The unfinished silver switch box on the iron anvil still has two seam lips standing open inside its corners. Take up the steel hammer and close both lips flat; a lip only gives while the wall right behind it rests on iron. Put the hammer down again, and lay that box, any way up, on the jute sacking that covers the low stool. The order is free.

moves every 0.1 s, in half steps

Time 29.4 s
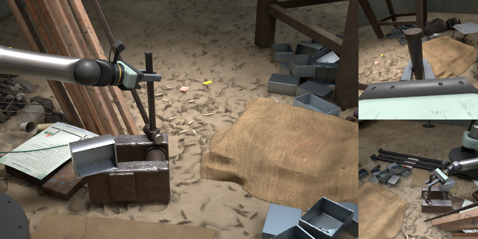C531 R480652569581530550553500415021e347610522

R499532498
R499524498
hold
hold
R499506498
R499492498
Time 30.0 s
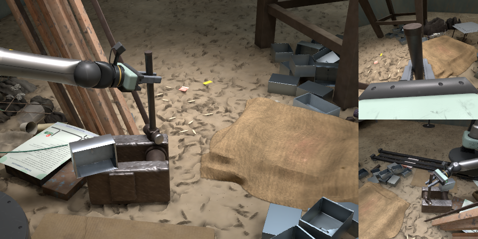C531 R480654569581531550553500415021e347611521

R499480498
R500468500
R501466502
R500470500
R500480500
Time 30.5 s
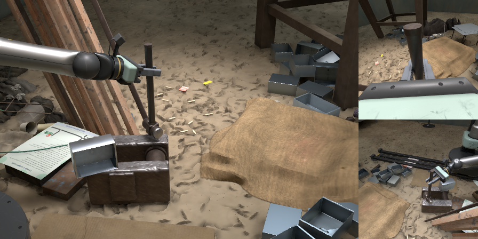C531 R480647569581532550553500415021e346605523

R500488500
hold
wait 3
R502496499 B500501500
R504498498 B500503500
R506498498 B500504500
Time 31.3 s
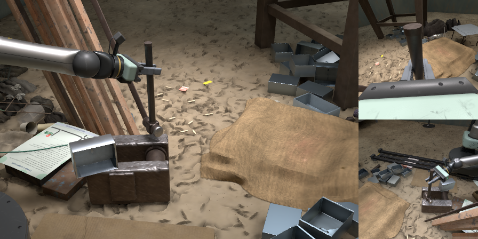C531 R480647569581531550553500415021e346604523

R507496497 B500504500
R512496497 B500505500
R512496497 B500506500
R513498495 B500507500
R516496496 B500508500
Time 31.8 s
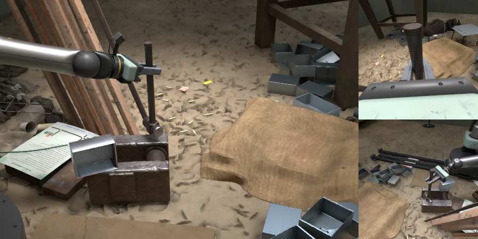C531 R480647569581531550553500415021e346605525

R516496496 B500509500
R517496495e519490505 B500510500
R519498494 B500511500
R519498494 B500512499
R521498493 B500512499
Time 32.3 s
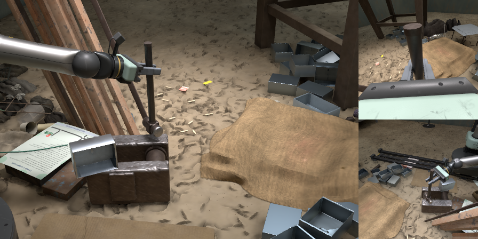C531 R480647569581531550553500415021e346604527

R524496495 B500512500
R526496494 B500513500
R525496492 B500514500
R527496491 B500515500
R527496493 B500515500
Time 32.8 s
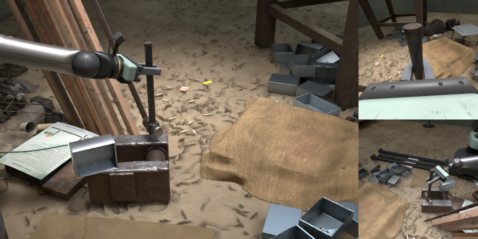C531 R480646569581531550552500415021e345604529

R527498493 B500515500
R528498490 B500516500
R529496492 B500516500
R531496491 B500516500
R531496491 B500516499
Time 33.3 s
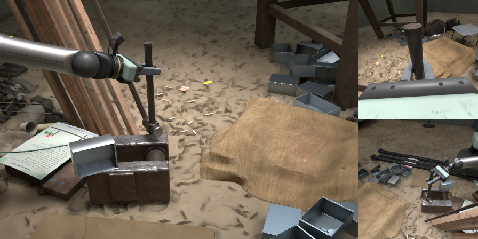C531 R480647569581531550553500415021e345605531

R529496492 B500517499
R530496490 B500517500
R531496491 B500517500
R530498490 B500517500
R529498492 B500517500
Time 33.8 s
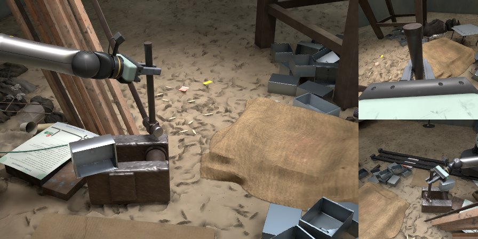C531 R480647569581531550552500415021e345605532

R529496492 B500517500
R531494491 B500516500
R529496492 B500516500
R529496492 B500516499
R528496490 B500516499
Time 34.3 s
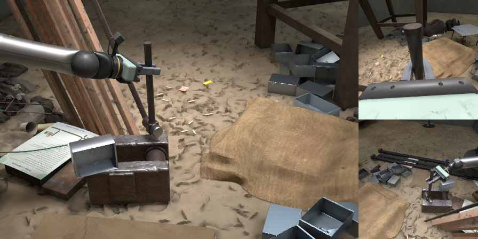C531 R479647569581531550552500415021e344605532

R528496490 B500515500
R526498494 B500514500
R524498495 B500514500
R525496492 B500514500
R523494493 B500513500
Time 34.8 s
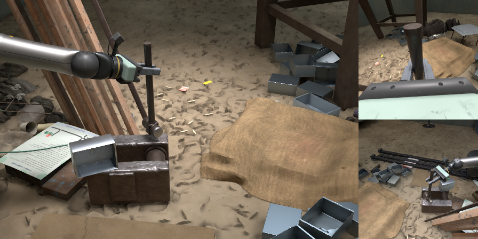C531 R479647569581531550552500415021e344605532

R523496493 B500512500
R521496493 B500512500
R519496494 B500511500
R517496495 B500510500
R517496495 B500509500
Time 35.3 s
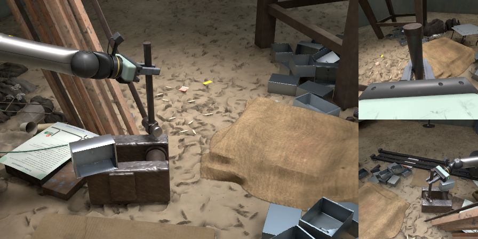C531 R479647569581531550552500415021e344605531

R515496494 B500508500
R513496495 B500508499
R511496495 B500507499
R508496499 B500506500
R508498499 B500505500
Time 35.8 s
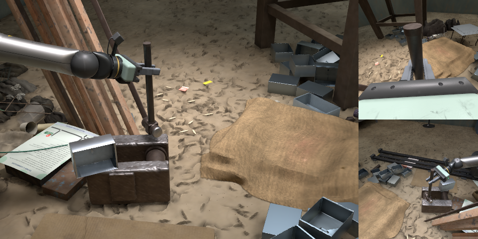C531 R479647568581531549552500415021e344605530

R507496497 B500504500
hold
R502496499 B500501500
hold
hold
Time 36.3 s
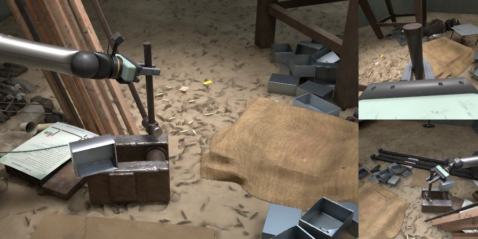C531 R479647568581531549552500415021e345605530

R500496485500498500500
R503496466503496501500
R505496450503492501500
R507496443503490501500
R508496436503490501500
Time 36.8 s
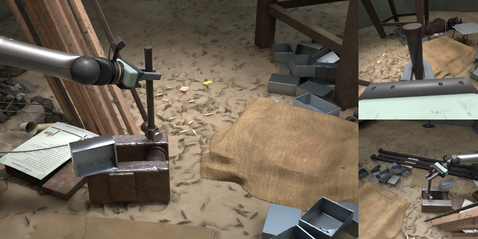C531 R480646558578532554557503418021e347605528

R507498434503490501500
R507498434504490500500e528490484
R506496437504490500500e536482483
R507494439505490502500
R508496436503492503500
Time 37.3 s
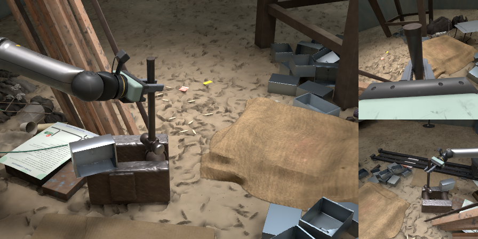C531 R482647542572531562564507423021e355604523

R506496437503490501500
R504496438504490500500
R501496441505492502500
R497496447503492503500
R490498454503494501500
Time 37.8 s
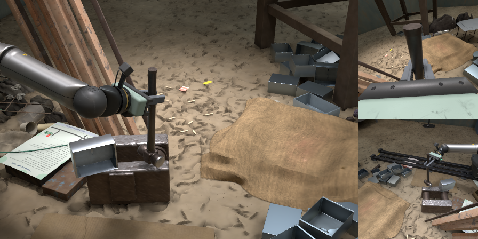C531 R483647526565531569570511429021e364605516

R481496460502496499500
R474496469503496501500
R470498475
R464498482
R460498486e484492518
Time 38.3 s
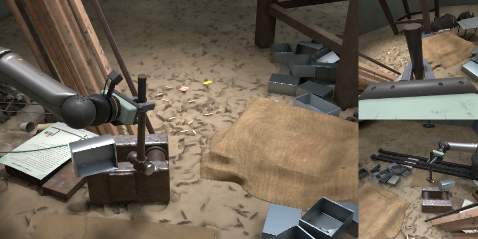C531 R475647516563531571572512432021e362606517

R458498487e488478518
R460498486e487482516
R466496490e489494511
R475496493e490498508
R486496497e495498504
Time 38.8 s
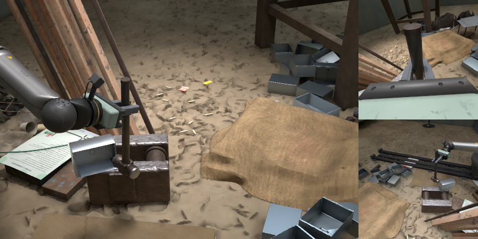C531 R465647512563531572572512432021e358603521

Re499496503
R500498500
hold
hold
hold
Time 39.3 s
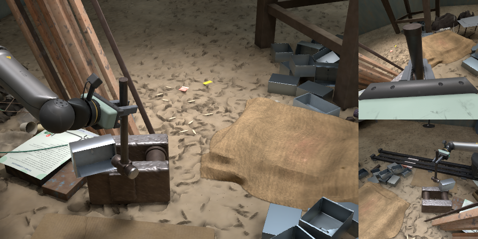C531 R465647513563530572572512432021e358603522

R494494507
R486494514
R480492519
R477490523
R475488528501500502500
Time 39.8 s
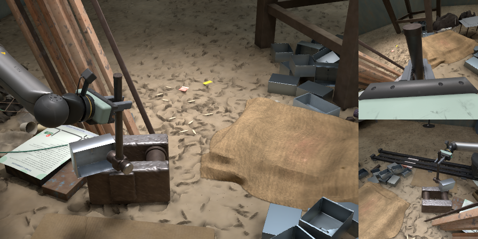C531 R460646517563531571572512432021e354601525

R474490526
R478490520
R483492516
R488492514
R490492508
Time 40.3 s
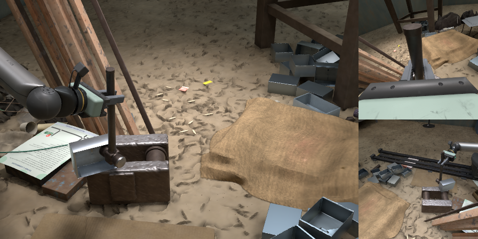C531 R455644522563531571572512431021e348599529

R495494504
hold
hold
hold
R494498502
R493498503
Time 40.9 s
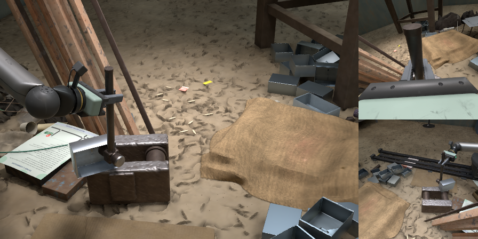C531 R454644523563531572572512432021e347599530

R494498500
hold
hold
R496520502
R484638509
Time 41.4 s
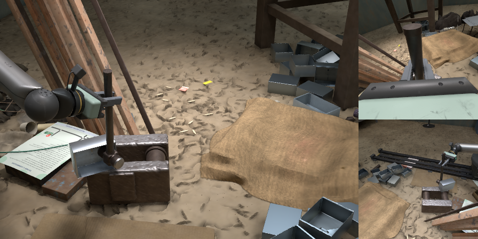C531 R454646523563531571572512432021e346600530

R471736514
R482658508e517548473
R507498501497500499500
hold
R504498498501502497500
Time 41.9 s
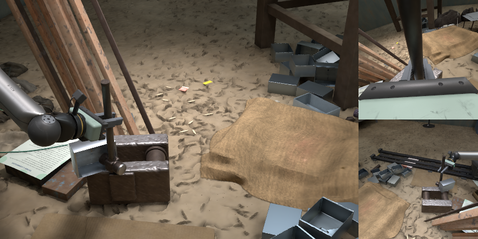C531 R453662524564529571571511431021e346609528

hold
hold
R500486500
R500478500500502500500
R504472500499506503500
R507472501498510505500
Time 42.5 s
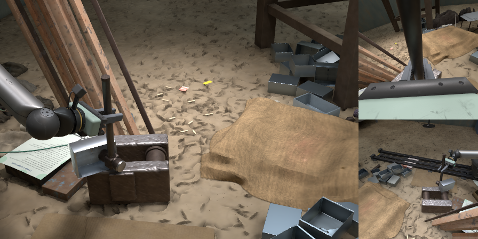C531 R454658524566530568569511428021e345607529

R508470499496514506500
R508472499497514508500
R504482500
hold
hold
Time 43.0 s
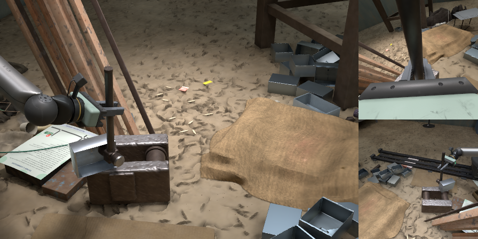C531 R455654524570534563563512423021e342601532

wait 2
R501498502
hold
R498520501
R483636507
R470736512
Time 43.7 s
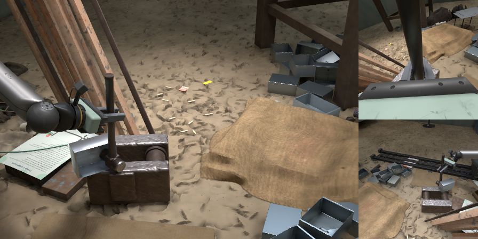C531 R455659525570534563563512423021e342608530

R479656507500502504500e517558469
R504496500499502498500
R504496500
hold
hold
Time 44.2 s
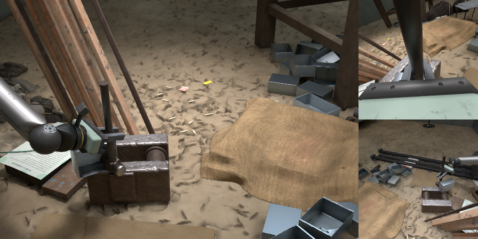C531 R454676525570534563563512423021e343613528

hold
R500494500
R500492500
R501486497e507486501
R506482493e517476499
R515482485e532472493
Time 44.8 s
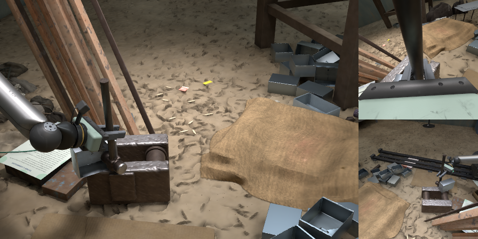C531 R455673524570534563563512423021e344611528

R524484475e537486485
R533488469e537498478
R535492468e538502476
R536494477
R534494493497500499500
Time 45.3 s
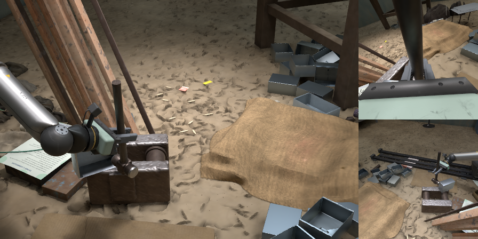C531 R464672517570534563563511423021e354609523

R533498512493500499500
R532500526491500499500
R532500536491500499500
R530502542491500499500
R529500544491500499500
